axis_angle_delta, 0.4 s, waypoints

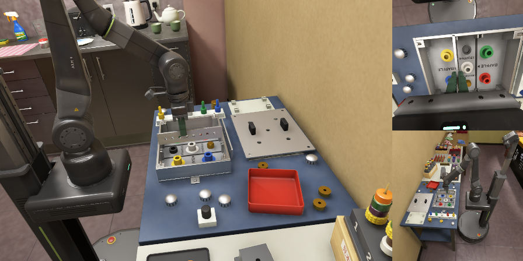R 397 22 110, 0 0 -100, 0 100 0, 4. Base. Camera 438 -750 608, 0 84 -54, 99 -7 -10

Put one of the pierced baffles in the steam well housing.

position: 0.0 0.0 -1.8; gripper: 0.0
base: 0.0 0.0 0.0
